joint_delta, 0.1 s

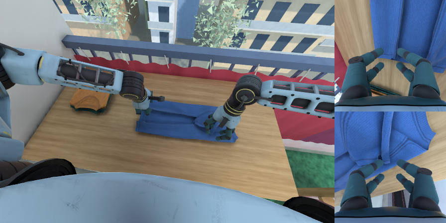R joints 93 53 -112 121 -86 71 5, 343 -155 52, -20 11 -97, -50 -87 1, 28, tips 18 -22 131, 19 22 131, -19 22 131, -19 -22 131. L joints 96 46 -119 124 60 -65 87, 434 151 45, 31 0 -95, -95 -2 -31, 27, tips 19 22 131, 19 -22 131, -19 -22 131, -19 22 131. Torso joints 679. Base. Head 8 60. Camera 120 9 562, 49 7 -87, 14 -99 0

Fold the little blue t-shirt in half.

R525527507533493513571499t500499500i500501500m500500500r500500500 L533509514492601482456499t500499500i500500500m500501500r500501500 T499 B500500500
